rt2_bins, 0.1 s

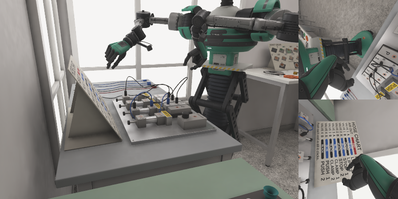R 558 -313 210, 31 -43 -85, 93 32 17, 15, tips 15 26 125, 15 67 126, 7 43 74, -10 40 66, -22 39 60. L 323 -18 218, 6 -67 -74, 71 -49 50, 15, tips 15 -26 124, 15 -67 125, 7 -43 74, -10 -40 66, -21 -39 59. Base. Camera 1162 488 365, -70 -64 -31, -67 74 0

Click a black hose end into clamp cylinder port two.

0 128 128 128 128 128 128 217 128 128 128 128 128 128 128 128 128 128 128 128 128 128 128 128 128 128 128 128 128 216 128 128 128 128 128 128 128 128 128 128 128 128 128 128 128 128 128 128
